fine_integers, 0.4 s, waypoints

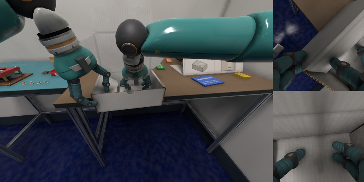R 546 -44 822, 51 -9 -85, -2 -100 9, 48, tips 0 -33 145, 12 33 146, -12 33 147. L 442 87 865, 19 -19 -96, 70 -66 27, 41, tips 0 29 144, 12 -29 146, -12 -29 146. Base. Head -6 35. Camera 193 -9 1044, 82 -8 -57, -10 -99 0
54561,-4430,82241,29363,38,8150,4846,0,-3269,14492,1151,3274,14645,-1151,3300,14664,44234,8688,86538,26481,11400,1452,4064,0,2881,14450,1151,-2881,14580,-1152,-2905,14553,0,0,0,-1034,6100

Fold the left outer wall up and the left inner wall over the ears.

54415,-4687,80319,29339,57,7798,6445,0,-4656,14690,1152,3344,14621,-1152,3688,14767,44088,8972,85125,27148,11500,980,3794,0,2668,14467,1152,-2811,14575,-1151,-2780,14553,2,1,1,-1031,6099
